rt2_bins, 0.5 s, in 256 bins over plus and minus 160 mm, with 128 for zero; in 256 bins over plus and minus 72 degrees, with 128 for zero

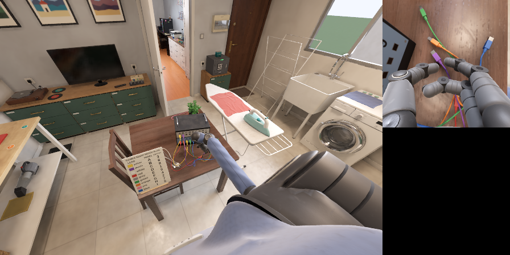R 656 -554 789, 0 -46 -89, -99 14 -8, 0, tips 0 -27 169, 15 4 174, -15 -25 119. Base. Camera 124 -52 1737, 61 -39 -69, -54 -84 0

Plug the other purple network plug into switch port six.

0 135 125 110 128 128 121 255 128 128 128 128 128 128 128 128 128 128 128 128
